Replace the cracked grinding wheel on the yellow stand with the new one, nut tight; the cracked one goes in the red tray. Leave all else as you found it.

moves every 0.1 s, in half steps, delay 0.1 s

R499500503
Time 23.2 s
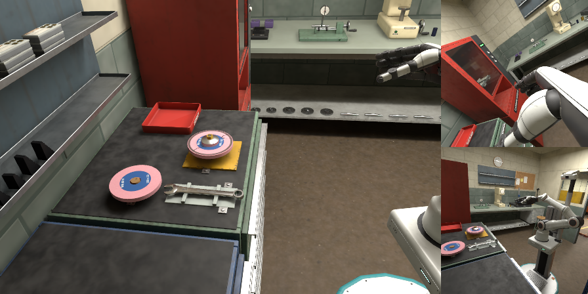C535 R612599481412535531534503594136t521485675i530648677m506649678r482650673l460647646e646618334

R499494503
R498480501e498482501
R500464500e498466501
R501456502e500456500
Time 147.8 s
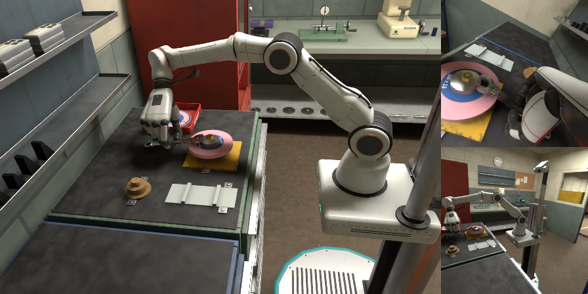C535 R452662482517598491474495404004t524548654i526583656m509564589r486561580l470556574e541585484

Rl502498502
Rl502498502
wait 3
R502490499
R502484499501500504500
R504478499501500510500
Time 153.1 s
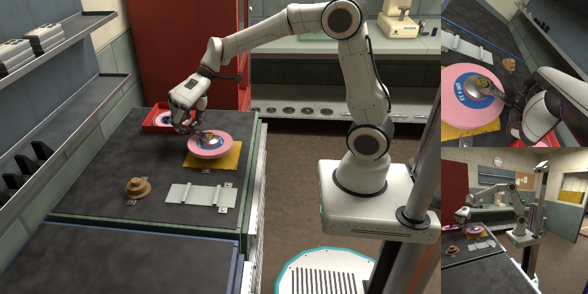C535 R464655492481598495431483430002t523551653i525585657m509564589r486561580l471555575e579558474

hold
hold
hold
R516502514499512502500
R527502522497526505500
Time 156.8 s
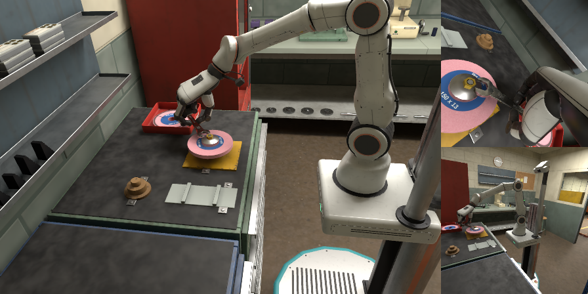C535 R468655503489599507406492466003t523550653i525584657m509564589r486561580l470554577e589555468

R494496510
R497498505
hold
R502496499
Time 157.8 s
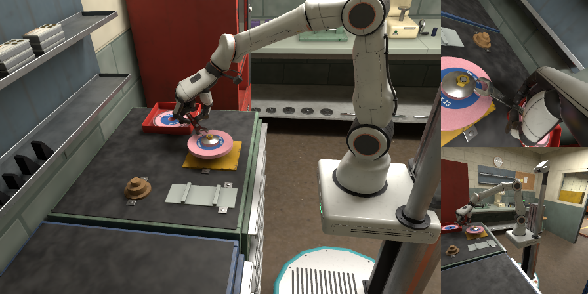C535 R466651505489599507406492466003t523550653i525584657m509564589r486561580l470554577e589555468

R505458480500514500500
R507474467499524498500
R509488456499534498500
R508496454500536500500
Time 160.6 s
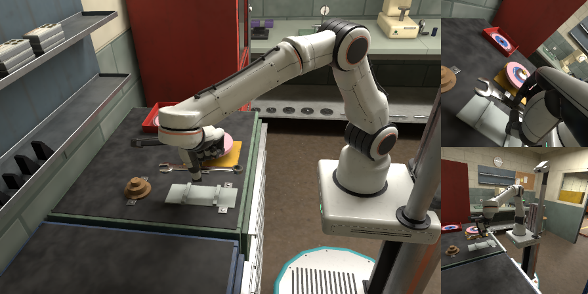C535 R478652428510599508514491599003t523550653i525584657m509564589r486561580l470554577e561568436

R507566494497506497500
R506554498
R502538501
R503520503
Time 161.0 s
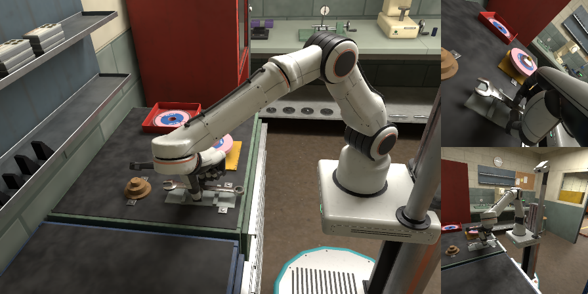C535 R479666426512599507518491598003t523550653i525584657m509564589r486561580l470554577e557571434

R503506503
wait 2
Rt502510496i502490496
R502498501t500502499i500498499l500500501
R502496501t500499500i500501500l500500501
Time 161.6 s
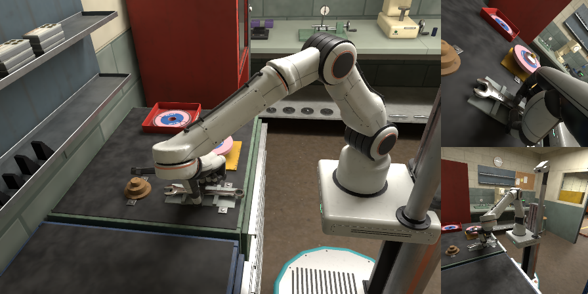C535 R479667426512599506518492598004t523549654i525585657m509564589r486561580l469554577e557571434

Rt500499500i500501500l501500500
R504496501t500498500i500501500l501500500
R504492501t500498499i500502499
R502476501t500492500i499508499m500499505r500498503l501500502
R502460501t500487501i498513499m500498510r500496505
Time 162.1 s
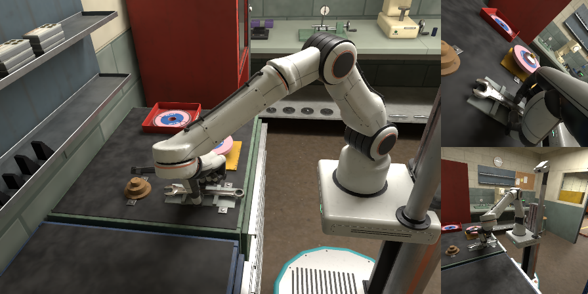C535 R479666426512599506518492598008t523546653i525588657m509564590r486561580l469554577e558571435

R505446503499498502500t498484508i497515505m500498510r500497509l501500503
R512438505499498504500t496485516i497515516m500500508r500500506
R531434508497494511500t499487519i498513520m500500506r500500504l501500502
R549436511495490518500t503493513r500500503l501501502
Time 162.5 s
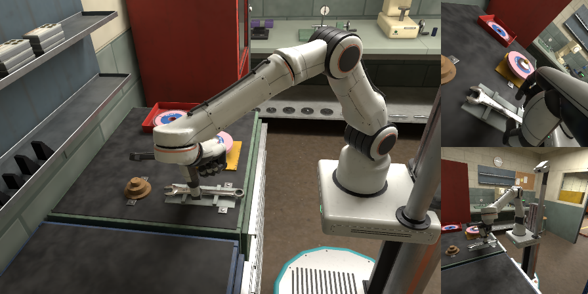C535 R480654426509599505517493598037t520526666i521608669m509562602r486558588l470553581e566565438

R560440515494488522500t502498506r500499504
R565446517492486525500m500500501l500501502
R567452517494486524500t500500501r500500503
R569448518495486526500t500497500l500501502
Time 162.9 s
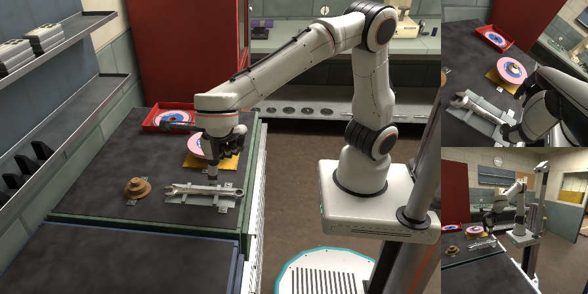C535 R492642429490600499507501600044t522522676i521613678m509562605r486557592l470554583e591555451

R567450517495486526500t499498500
R567452517497488526500
R552464515497492519500
R525482508498496507500
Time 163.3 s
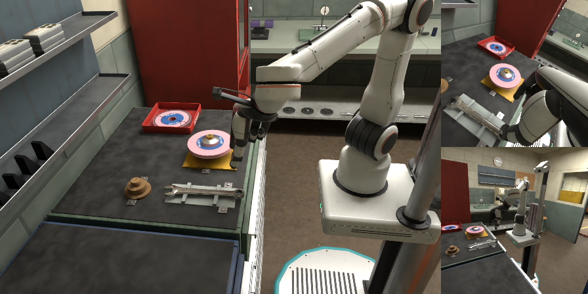C535 R505631432470595494496505600046t521520676i521613678m509562605r486557594l470555585e614554466

hold
hold
hold
hold
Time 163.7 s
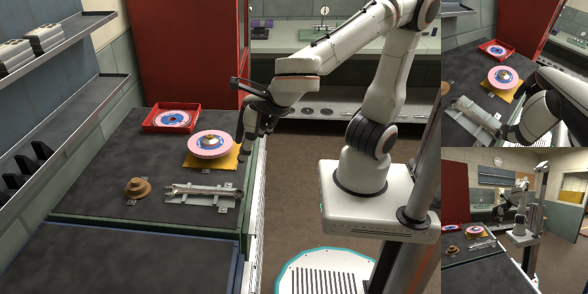C535 R506630432469595493495506600046t521520676i521613678m509562605r486557594l470555585e615554467

hold
hold
hold
hold
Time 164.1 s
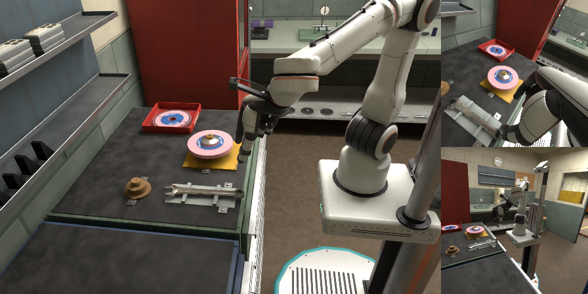C535 R506630432469595493495506600046t521520676i521613678m509562605r486557594l470555585e614554467

hold
hold
hold
hold
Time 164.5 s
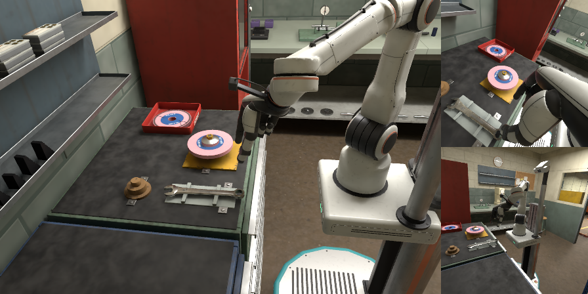C535 R506630432469595493495506600046t521520676i521613678m509562605r486557594l470555585e614554467

done
